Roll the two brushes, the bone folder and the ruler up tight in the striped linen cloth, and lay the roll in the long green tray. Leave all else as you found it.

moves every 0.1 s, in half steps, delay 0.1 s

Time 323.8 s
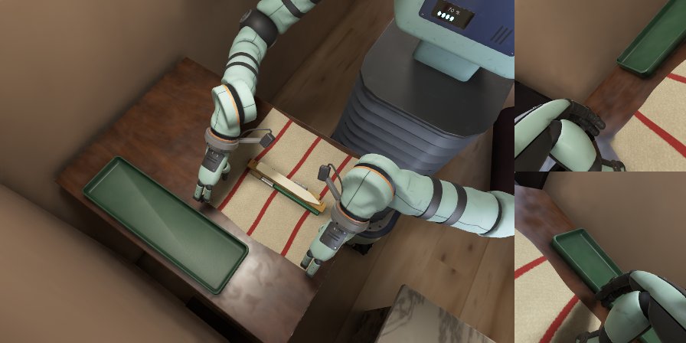C564 R481663317500600500444501417047t513509605i518569605m503569605e504637407 L531663283501600500556499583046t513490604i518431605m504431605e618624294

R498496499
hold
hold
hold
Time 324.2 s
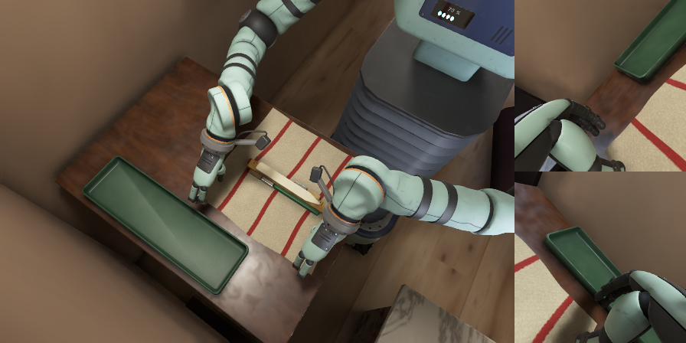C564 R480663316500600500443500418047t513509605i518569605m503569605e504637407 L530663282500600500556500583046t513490604i518431605m504431605e618624294

hold
hold
L503498499
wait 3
R504516502 L504516502
R505534504 L505534504e501506503
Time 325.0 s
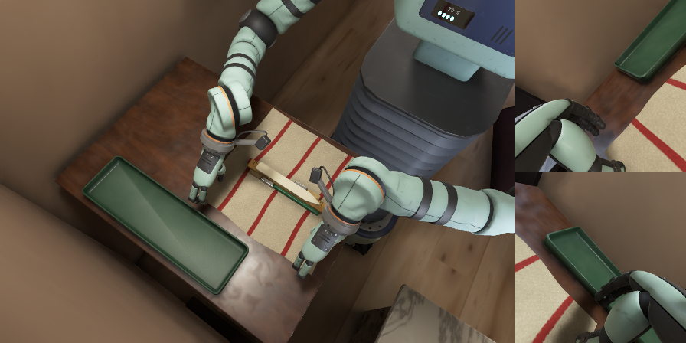C564 R480665317500600500443500418047t513509605i518569605m503569605e505637407 L530665282500600500556500583046t513490604i518431605m504431605e618624294

R505536504 L505536504
R504528502 L504528502
R502514501 L502514501
hold
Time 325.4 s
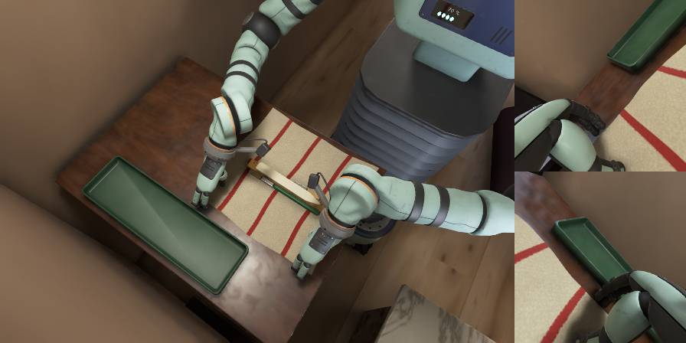C564 R480671317500600500443500418047t513509605i518569605m503569605e506639408 L530671283500600500556500583046t512490604i518431605m504431605e618626295

hold
Lt500501500
Rt500504500i500497500m500497500 Lt500497500i500503500m500502500
R504502502t500506500i500495500m500495500 L504502502t500495500i500505500m500505500
R505500504 L506500505
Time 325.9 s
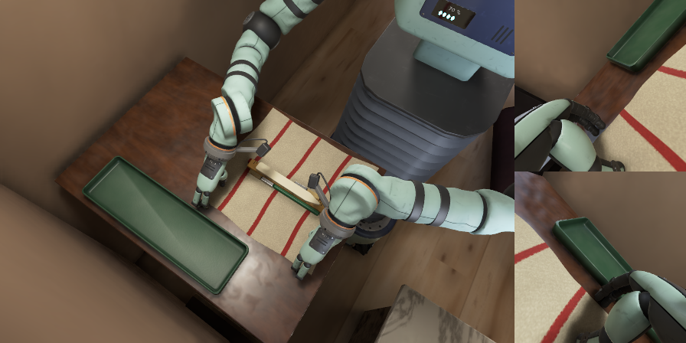C564 R481671317500600500443500418044t512511605i518567605m503568605e506639408 L530671283500600500556500583044t512489604i518432605m504433605e618626295

R504500506i500495500m500495500 Lt500495500i500505500m500505500
R504500506t501505500i500495500m500495500 L505502503t500496500i500505500m500505500
R504500506i500495500m500495500 L506502505t500496500i500505500
R505502504t500504500i500495500m500495500 L506502505t500496500i500505500m500504500
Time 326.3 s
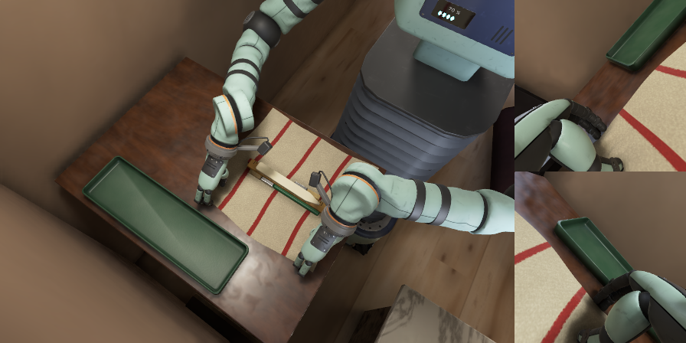C564 R481671318500600500443500418034t513515605i518562605m503561605e507639410 L531671284500600500556500583034t513485604i518437605m504439605e619626295

R505502504t500504500i500495500m500495500 L506502505t500496500i500505500m500504500
R506502507t500504500i500494500m500495500 L506502505i500505500m500504500
R506502507t500505500i500494500m500495500 L506502505t500497500i500506500m500504500
R506502507t500504500i500494500m500495500 L506502505t500497500m500504500
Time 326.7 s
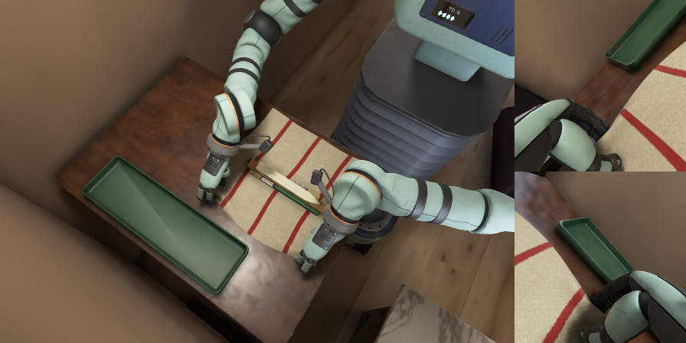C564 R482671319500600500443500418023t512520605i518557606m503555605e507640411 L532671285499600500556501583025t513480604i518440606m504444605e620627295

R506502507t500505500i499493500m500495500 L506502507t500497500i500507499m500504500
R506502507t501505500i499493499m500495500 L506502507t500496500i500507499m500504500
R506502507t500505500i500491499m500495500 L506502507i500507499m500505500
R506502507t500505500i500492499m500495500 L506502507t500497500i500505500m500504500
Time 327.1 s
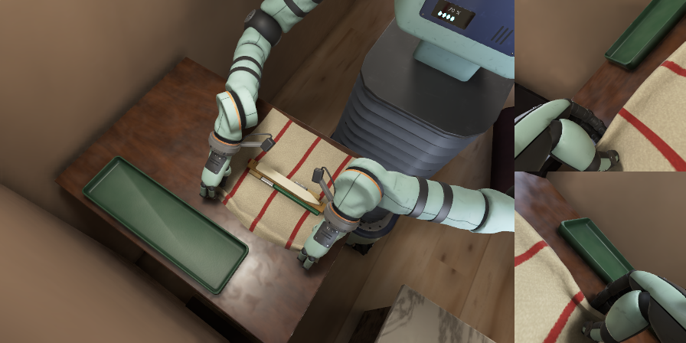C564 R483671320500600500443500418013t512525605i518551606m503549605e507640412 L532671286499600500556501583015t513475604i518447605m504448605e620628296

R504502506t500505500i500494500m500495500 L506500505i500504500m500505500
R504502506t500504500i500494500m500495500 L506500505t500498501i500504500m500505500
Rt500505500i500494500m500495500 Li500505500m500505500
Rt500505500i500493499m500495500 Lt500497500i500505500m500505500
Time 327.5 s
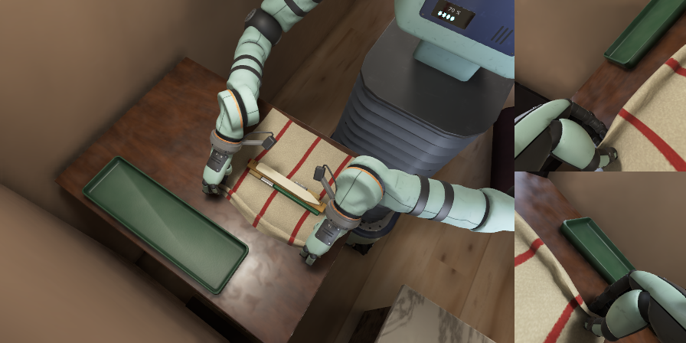C564 R483671321500600500443500418001t513530605i518545606m503543605e507640413 L533671287500600500556500583007t513472604i518451605m504454605e621628296

Rt500505500i500493498m500495500 Lt500496500i500505500m500505500
Rt500506500m500496500 L502502501t500495500i500506500m500505500
Rt501508497i499494497m500497498 Li500506499m500505500
Rt502520492i497486494m501493496 Lt500495500i500507498
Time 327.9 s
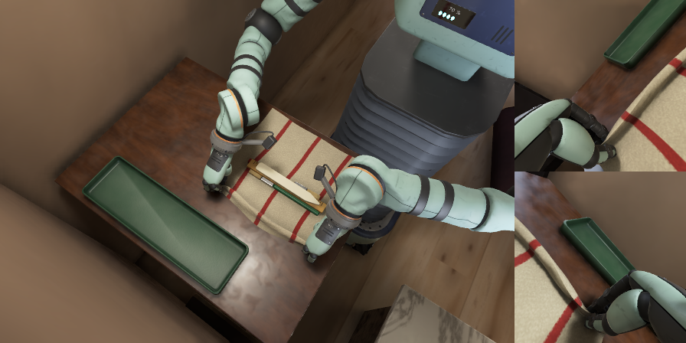C564 R483671321500600500443500418000t513531606i519542605m503540606e507640413 L533671287500600500556500583000t513470605i518456606m504459606e621628296

Rt504530485i496479489m501489494 Lt500498499i499503499m500501499
R502500501t504532483i496479488m501488493 L502502501t501486495i498509496m500505497
R502494501t504532484 L502496501t502476490i498516493m501509495
R501488503 L504488502t504469485i498521490m501511494
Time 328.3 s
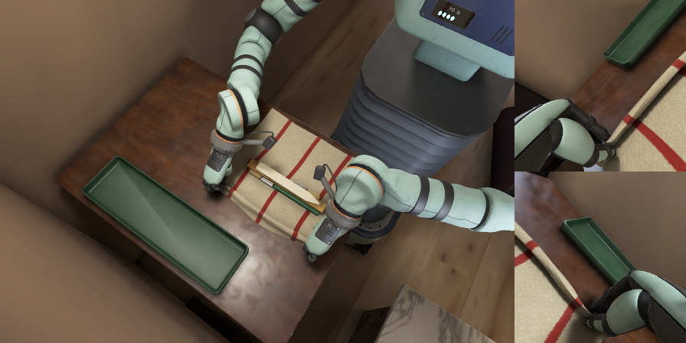C564 R483671321500600500443500418000t512533605i518540605m504539606e507640413 L533671287500600500556500583000t513468605i517458606m502461605e621628296

R504476506 L506476505
R508470511 L509470509i498521489
R507480508 L508480506t503470484m501510494
hold
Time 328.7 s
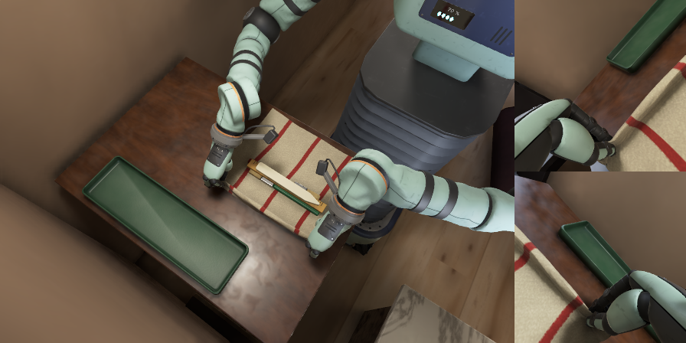C564 R484667323500600500443500418000t512533605i518540605m504539606e507640414 L534666288500600500556500583000t514468605i518458605m504462605e621628295

R502496501 L502498501
hold
hold
hold
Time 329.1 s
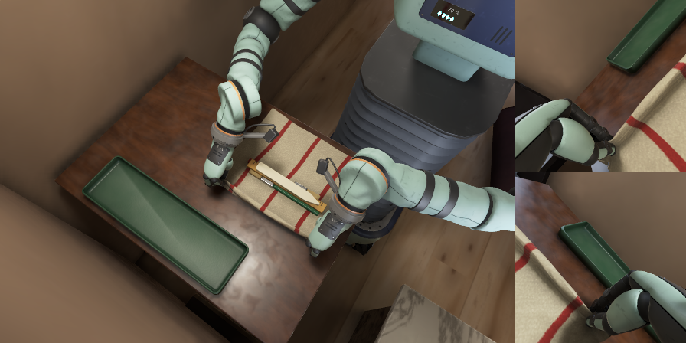C564 R484667323500600500443500418000t513533605i518540605m504539605e507640414 L534667288500600500556500583000t514468605i518458605m504463605e621628295

hold
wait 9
R504494502m501489494 L505494503
R512484512 L511482514e504498495
R521472525 L520470527e508502497
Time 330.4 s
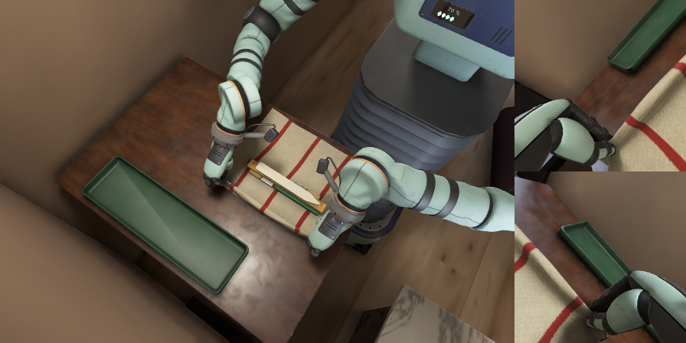C564 R485666323500600500443500418000t512533605i518540605m503539606e507640415 L534666289500600500556500583000t514468605i518458605m504463605e622628295

R528466535 L529464538e509508504
R532468541 L532464546
R534476545 L534474549
R535486547 L535488552
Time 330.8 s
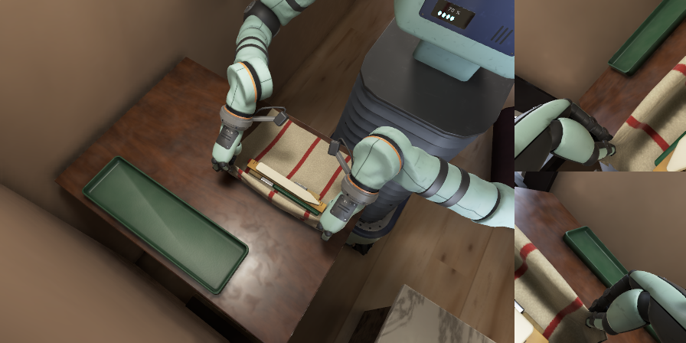C564 R490660331500600500443500418000t512533605i518539604m503539606e507640422 L540659298499600500556501583000t514468605i518458605m504463605e625632297

R533502547 L535504552
R533516544 L535518547
R526522534 L527526537e516518512
R517524521 L518528524
